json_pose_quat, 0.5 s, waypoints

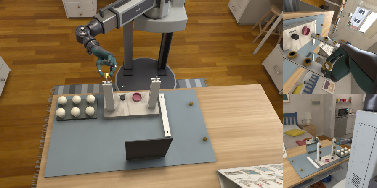R 592 -268 251, 93 5 -35, -6 100 0, 26, tips 14 24 122, 24 65 123, 6 65 123, -9 31 75, -18 31 67. Base. Camera 1198 -164 973, -56 6 -83, 4 100 5
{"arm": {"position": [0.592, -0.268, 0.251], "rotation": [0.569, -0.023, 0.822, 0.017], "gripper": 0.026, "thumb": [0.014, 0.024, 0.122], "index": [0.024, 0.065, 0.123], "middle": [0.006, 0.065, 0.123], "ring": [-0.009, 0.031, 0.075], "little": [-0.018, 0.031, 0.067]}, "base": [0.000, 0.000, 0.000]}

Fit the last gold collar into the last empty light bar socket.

{"arm": {"position": [0.596, -0.268, 0.250], "gripper": 0.011, "thumb": [0.015, 0.027, 0.122], "index": [0.023, 0.063, 0.123], "middle": [0.006, 0.064, 0.123], "ring": [-0.009, 0.030, 0.073], "little": [-0.017, 0.032, 0.068]}}
